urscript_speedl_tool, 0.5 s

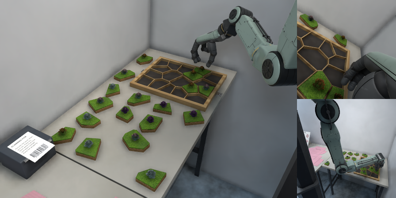R 256 594 1098, 0 100 0, -71 0 70, 41, tips 20 27 148, 31 87 150, 8 86 150, -13 49 79. Base. Camera 671, 1 59 80, 100 -2 0

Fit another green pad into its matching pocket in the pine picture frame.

speedl(in_tool([0.180, -0.034, -0.018, 0.01, 0.00, -0.54]), a=5)
rq_move(165)
set_thumb([0.000, 0.000, 0.000])
set_index([0.000, 0.000, 0.000])
set_middle([0.000, 0.000, 0.000])
set_ring([0.000, 0.000, 0.000])
set_base([0.000, 0.000, 0.000])
